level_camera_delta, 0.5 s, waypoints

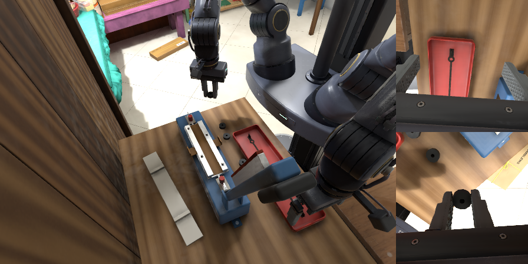R -12 547 633, 0 100 0, -95 0 32, 23. L 207 533 207, 0 100 0, -94 0 -35, 110. Base. Camera 666, -8 76 64, 99 10 0

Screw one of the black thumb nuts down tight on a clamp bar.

R464489440500369500489 L500500500 B500500500
